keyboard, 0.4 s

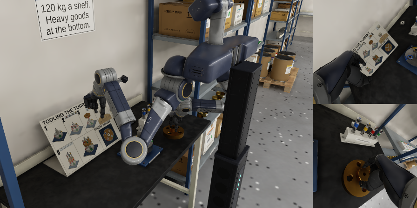R 124 808 1345, 1 100 0, -29 0 96, 23, tips 11 20 124, 22 72 126, 7 43 65, -10 41 58, -21 40 53. L -244 551 1031, 0 100 0, 64 0 -77, 24, tips 15 -19 125, 15 -74 125, 6 -43 74, -10 -40 66, -21 -39 60. Base. Camera 892, 1 44 90, 100 -2 0

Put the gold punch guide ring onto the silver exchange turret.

R> a37 r70 s26 q16 x14 thumb 4 0 0 middle 0 1 -1 ring 0 1 -1 little 0 1 -1
